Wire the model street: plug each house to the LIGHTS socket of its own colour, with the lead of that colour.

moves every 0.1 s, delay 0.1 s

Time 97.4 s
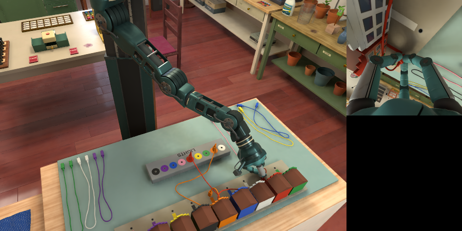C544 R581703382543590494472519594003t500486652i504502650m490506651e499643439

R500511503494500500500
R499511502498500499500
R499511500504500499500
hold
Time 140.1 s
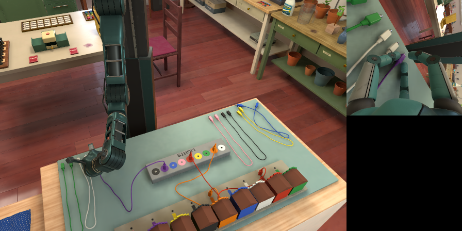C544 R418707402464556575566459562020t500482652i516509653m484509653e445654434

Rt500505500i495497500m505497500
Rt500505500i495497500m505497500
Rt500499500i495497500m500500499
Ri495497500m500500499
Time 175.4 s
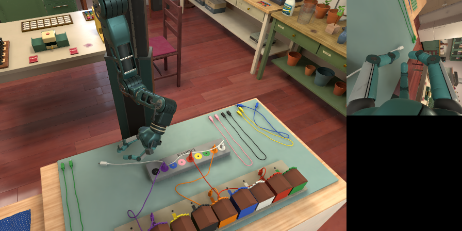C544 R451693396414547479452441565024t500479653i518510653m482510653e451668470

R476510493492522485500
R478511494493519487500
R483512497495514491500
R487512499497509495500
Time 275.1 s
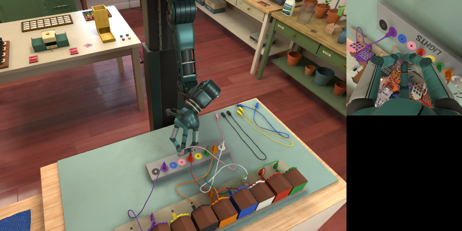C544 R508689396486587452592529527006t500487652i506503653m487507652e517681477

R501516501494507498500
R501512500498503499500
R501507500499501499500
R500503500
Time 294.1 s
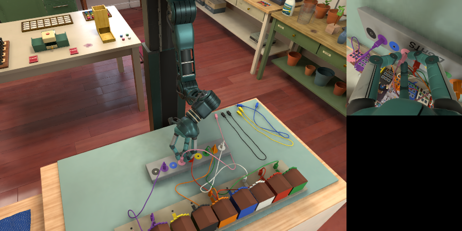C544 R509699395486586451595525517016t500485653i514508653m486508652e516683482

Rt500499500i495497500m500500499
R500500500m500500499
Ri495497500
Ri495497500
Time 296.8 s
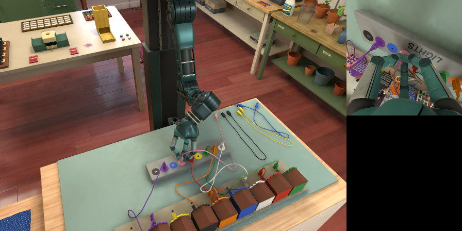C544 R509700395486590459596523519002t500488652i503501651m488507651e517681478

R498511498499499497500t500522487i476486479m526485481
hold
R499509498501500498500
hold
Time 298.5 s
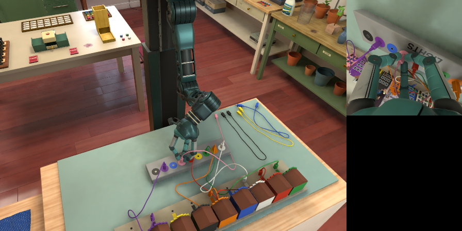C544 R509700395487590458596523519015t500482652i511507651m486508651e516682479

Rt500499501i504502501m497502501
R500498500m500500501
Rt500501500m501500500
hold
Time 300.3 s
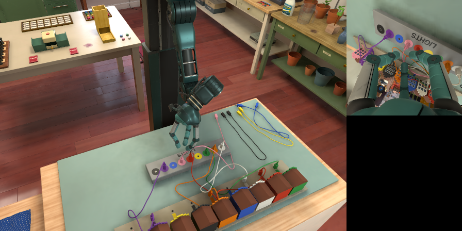C544 R510684398487590458596522519025t500480653i518511652m482510653e519679473

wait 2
Re499496504
Re499493506
R500501500e498492508
Re498491508
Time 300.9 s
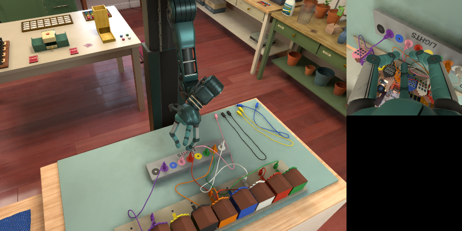C544 R510684398487590458596522519025t500480653i518511652m482510653e518678474

Re498489509
Re497487510
Re497485510
Re497483510
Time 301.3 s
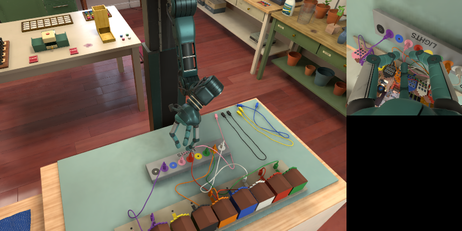C544 R510684398487590458596522519025t500480653i518511652m482510653e517673478

Re497483510
Re497483510
Re498482509
Re498482509
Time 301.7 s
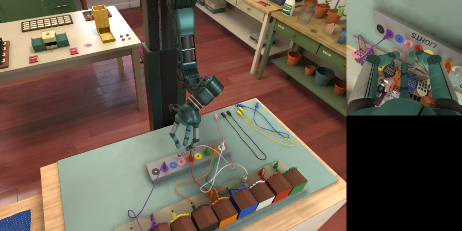C544 R510684398487590458596522519025t500480653i518511652m482510653e516666482

Re498482508
Re498482507
Re498481506
Re498481506
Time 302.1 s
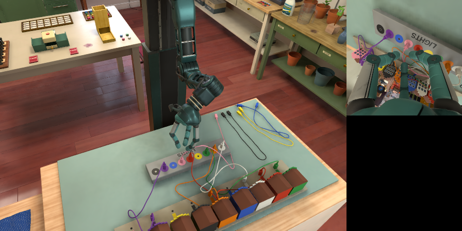C544 R510685398487590458596522519025t500480653i518511652m482510653e515658485

Re499482505
Re499485504
R500499500e499488503
Re500491502
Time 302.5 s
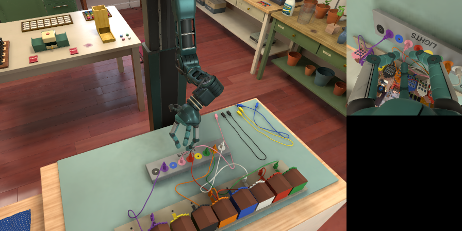C544 R510685398487590458596522519025t500480653i518511652m482510653e514651487

hold
Re500496501
hold
hold
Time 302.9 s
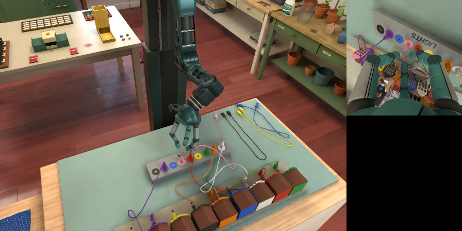C544 R510685398487590458596522519025t500480653i518511652m482510653e514648487

hold
hold
R500491501502499500500
R501481502504498499500
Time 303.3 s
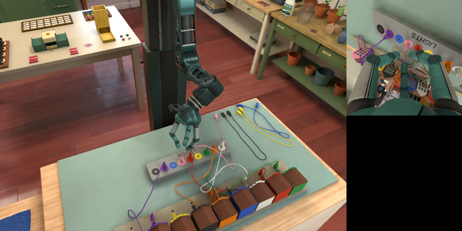C544 R510684398487590459596522519025t500480653i518511652m482510653e514647487

R503470506510495498500
R506465512515492497500
R515473525519489496500
R525490536521487496500
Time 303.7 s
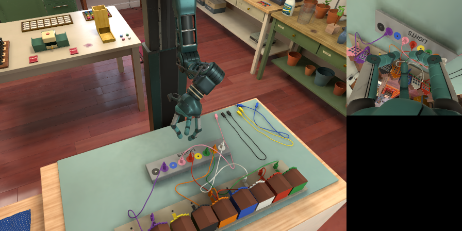C544 R512672402493596473594515530025t500480653i518510652m482510653e515646482

R533506540521486496500
R536517538521486497500
R537525534521486498500
R538529530521487498500
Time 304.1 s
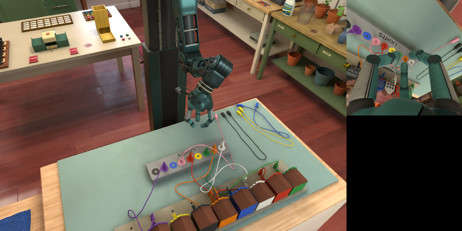C544 R525675419500600502586499551025t500480653i518510652m482510653e518646482

R538531528521487499500
R538531528521487499500
R538531528522489500500
R537531527522492501500
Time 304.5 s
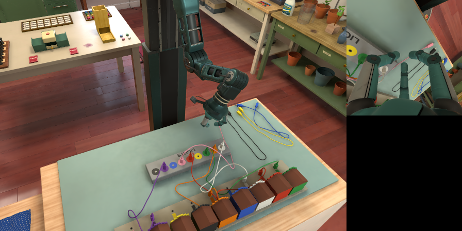C544 R541688433497595532575481563025t500480653i518510652m482510653e523644481

R531528525521498503500
R523524523519503505500
R513518518513506505500
R504513513507508505500
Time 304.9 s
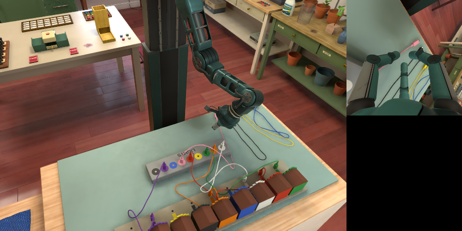C544 R553699444491581558576467557025t500480653i518510652m482510653e532639474

R499509508503507504500
R499505505501504502500
R499503502
R500501501500501500500
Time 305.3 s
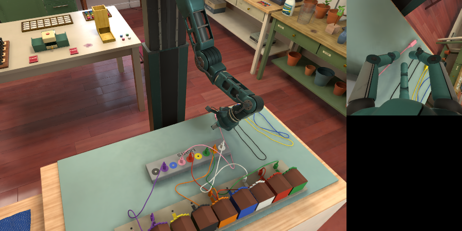C544 R553702447492578562581469549025t500480653i518510652m482510653e535637472

hold
hold
R499501505504499500500
R498502511508498501500
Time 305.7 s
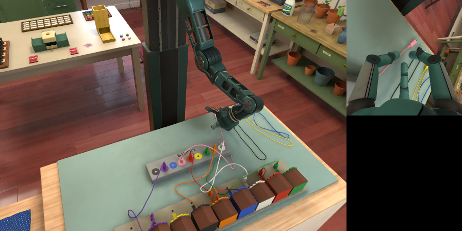C544 R553703447493577563582469548025t500480653i518510652m482510653e534637472

R498503518513499501500
R497503523516500501500
R496507526515501501500
R497510525511502501500
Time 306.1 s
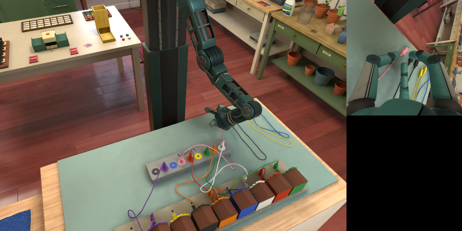C544 R552704456491564577582461542025t500480653i518510652m482510653e536635469

R498510517507502501500
R499508507
R500504501
R500502500500500500500
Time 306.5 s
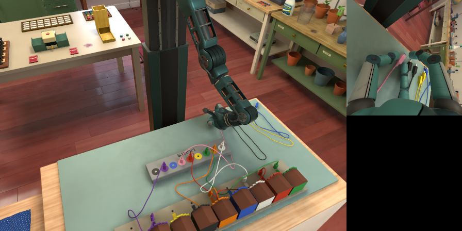C544 R551707462491556582583459537024t500480652i518510652m482510653e538633467

hold
hold
Rt500502500i498499500m503498500
Rt500505500i496498500m505497500
hold
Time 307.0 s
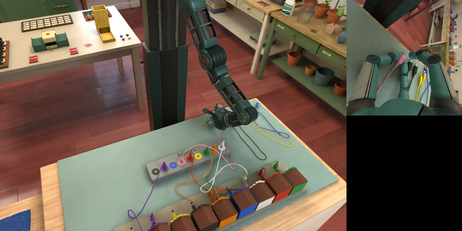C544 R551707462491556582583459537024t500480652i518510652m483510653e538632466

Rt500505500i496497500m505497500
R500501500t500505500i496497500m505497500
Rt500499500i496497500m501500499
Rt500499500i495497500m500500499
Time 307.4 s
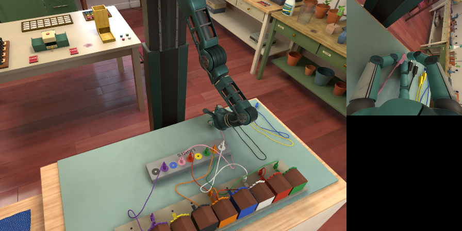C544 R551708462491556582583459537013t500485653i513508653m487507654e538632466

Ri495497500
Ri495497500
Ri495497500
Rt500502499i498499498m503498498
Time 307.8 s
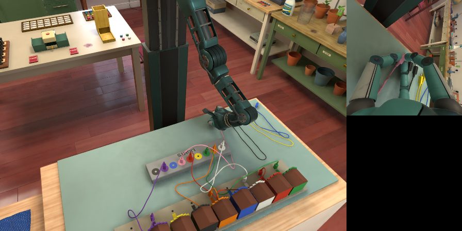C544 R551708462491556582583459537009t500485652i508505653m487508653e538632466

Rt500505498i495497496m507496497
Rt500508496i492495494m511493494
Ri494497496m510494495
R501499500t500506497i498499498m507496496
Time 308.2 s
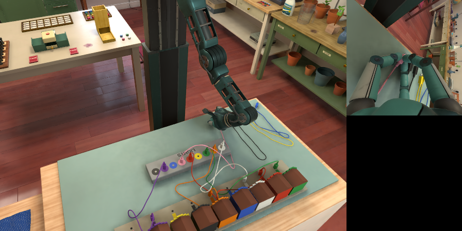C544 R551708462491556582583459537004t500486652i503502650m488507652e538632466

R501495498502499500500
R501489495503498500500i498499499
R503480488502497498500t500505498
R504473480501496497500
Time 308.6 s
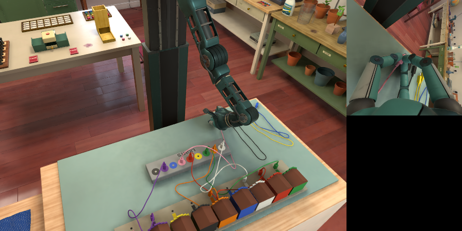C544 R551706461490555583583458537004t500486652i503502649m488507652e539631465

R505469469499496497500
R506469460496498497500
R507470455493500497500
R507471454490501497500
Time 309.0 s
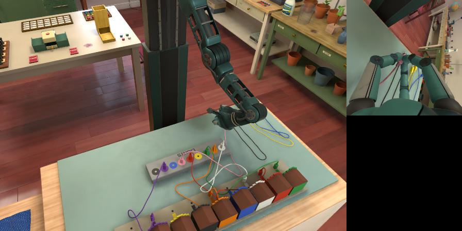C544 R553694449489557582579455542004t500486652i503502650m488507652e540626460

R506471454488503498500
R504471454487504499500
R500472454486505499500
R497474454484505499500
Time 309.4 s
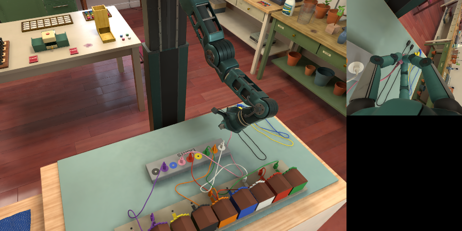C544 R556682429494570572579460546004t500486652i503502650m488507652e541618451

R491477453483505499500
R484481453482504499500
R476487455482504499500
R471493458482504500500t500506497m507494496
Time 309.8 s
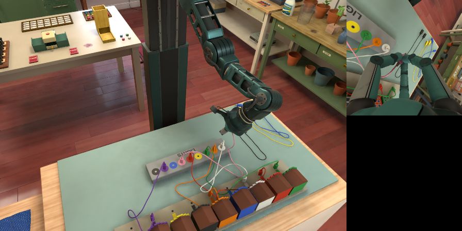C544 R553672409500585553582470549004t500486652i503502650m488507652e538613446

R465496461482503500500i499499499m507495496
R461497464483502500500i499499499m507495496
R458498468483502500500i498498499m507494496
R456498470484501500500i498499499m507494496
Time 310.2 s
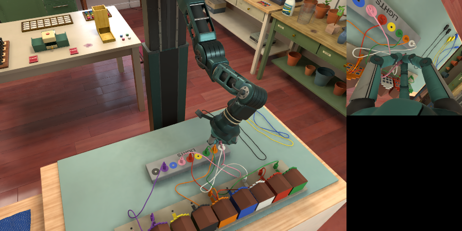C544 R539670391503595530584482551004t500486652i503502650m488507652e530616445

R454499473485501501500i498498499m507494496
R453499475485500501500i499499499m507494496
R452499475485500501500i499499499m507494496
R452499476485500501500i499499499m507494496
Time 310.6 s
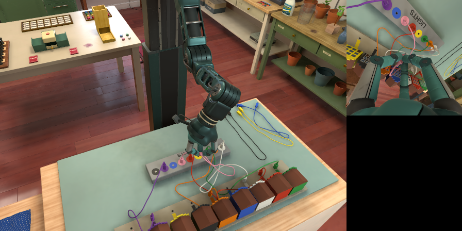C544 R520670378503600507585494553004t500486652i503502650m488507652e520622447

R452500476485499501500i499499499m506494496
R452500476486499501500t500507497i497498498m508494496
R452500476486499500500t500506497i498498499m507494496
R453500476486499500500t500507497i497498498m508493495
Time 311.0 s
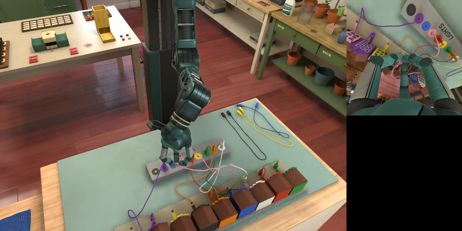C544 R500669367502599487584505554004t500486652i503502649m488507652e510625449

R456501479487499501500t500508497i496497498m509492495
R463500481490499501500t500508496i496497497m510492494
R474500487494499501500i496497497m510492494
R484499491i496497497m510492494
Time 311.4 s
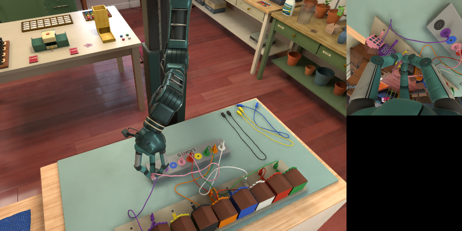C544 R482670357502595470583515553003t500487652i502501650m488507652e501625449

R493500496t500507497i498498499m508493495
R498499498499500500500t500506498i500499500m506494496
R501500500m506494496
Rt500506497i499499499m506494496
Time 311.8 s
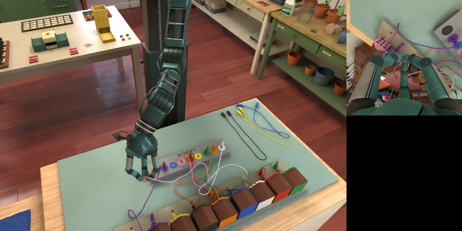C544 R477669354502595468583516554004t500486652i503501650m488507652e499624448

Ri499499499m507494496
Ri499499499m507494496
Rm507494496
Rm507494496
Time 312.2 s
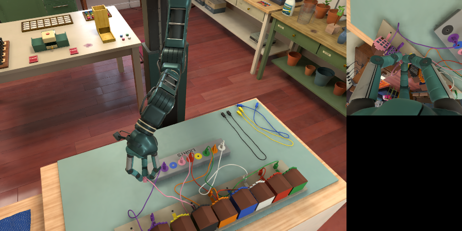C544 R477669354502594467583517553004t500486652i503502650m488507652e499624448

Rm507494496
Rm507493496e500505500
Rm507493496
R500499500m507493496e500508499
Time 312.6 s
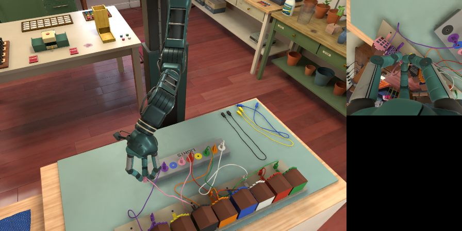C544 R477669354502594467583517553004t500486652i503502650m488507652e499625448

Ri499499500m507493496e500509499
Rm507493496e500512498
Rm507493496e500511498
Ri499499499m507493496e500512498
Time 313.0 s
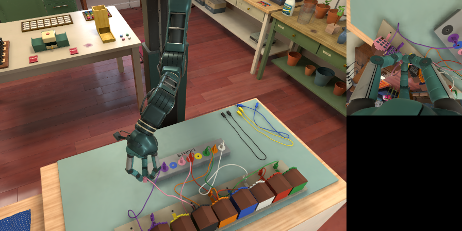C544 R477669354502594467583517553004t500486652i503502650m488507652e499629447

R500499500m507493496e500513497
Rm507493496e500515496
Ri500499500m507493496e500515496
Rm507493496e500515496
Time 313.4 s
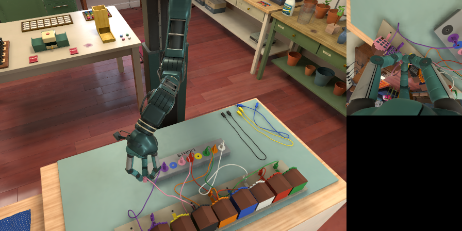C544 R477669354502594467583517553004t500486652i503502650m488507652e499634446

Rm507493496e499515495
Ri499499499m507493496e499516495
Rm507493495e499515494
Rm507493495e499514494
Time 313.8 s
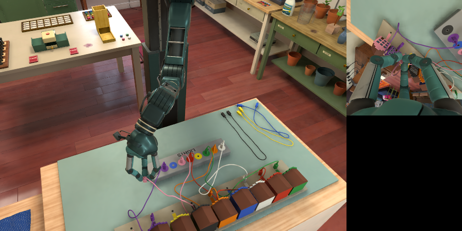C544 R477669354502594467583517553004t500486652i503502650m488507653e499641444

Ri500499500m507493496e499514494
Ri500499500m506493496e499514494
Ri500499500m506493496e499513493
Rm507493496e499513493
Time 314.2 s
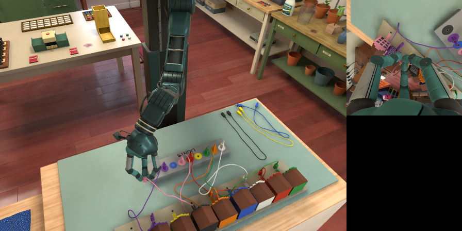C544 R477669354502594467583517553004t500486652i503502650m488507652e498647442

Rm507493496e499512493
Rm507493496e499512493
Rm507493496e499511493
Rm507493496e499511493
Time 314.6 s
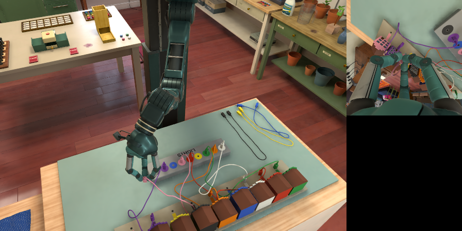C544 R477669354502594467583517553004t500486652i503502650m488507652e498652439

Rm507493496e499510493
Rm507493496e499510493
Ri500499500m507493496e499509494
Ri500499500m507493496e500507495
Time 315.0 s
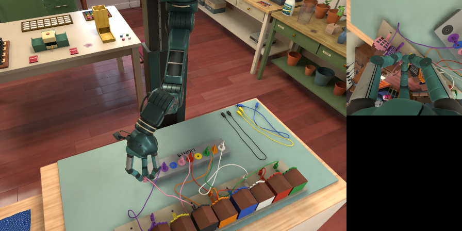C544 R477669354502594467583517553004t500486652i503502650m488507653e498657436

R500500500i500499500m507493496e500506496
Ri500499500m507493496e500506497
Ri500499500m507493496e500505497
Ri500499499m507493495
